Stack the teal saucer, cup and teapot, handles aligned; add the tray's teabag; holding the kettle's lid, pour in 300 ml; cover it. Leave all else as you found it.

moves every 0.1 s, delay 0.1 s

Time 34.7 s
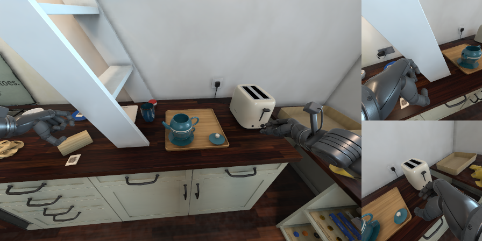C538 R583589349448562559575500567033t515523624i521571626m504570625r487571621l472573609e632578240 L400584336545588517504517402030t516484607i516423608m506456574r490460566l478461560e366585238 E496538

L469533506500516512500
L469533506500516512500
L469533506500516513500
L468533506500516513500
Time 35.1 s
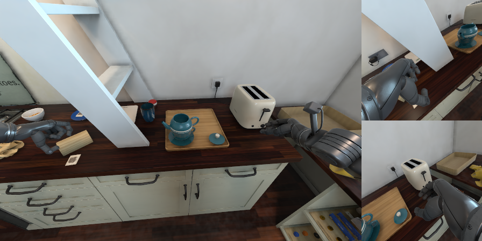C538 R583589349448562559575500567033t515523624i521571626m504570625r487571621l472573609e632578240 L387598338533594508479515403030t516484607i516423608m506456574r490460566l478461560e367587240 E496538

L469533506500516512500
L469533506500516512500
L470532505500516513500
L469532505500516513500
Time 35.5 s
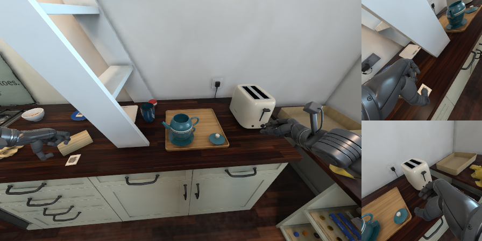C538 R583589349448562559575500567033t515523624i521571626m504570625r487571621l472573609e632578240 L373612340518598502456510411030t516484607i516423608m506456574r490460566l478461560e369588246 E496538

L469532505500516513500
L471531505500515512500
L482519503500509508500
L494506501
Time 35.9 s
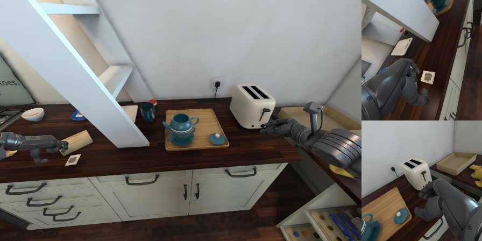C538 R583589349448562559575500567033t515523624i521571626m504570625r487571621l472573609e632578240 L361626342502600500437501423030t516484607i516423608m506456574r490460566l478461560e372588255 E496538

L500499500500501501500
hold
hold
hold
hold
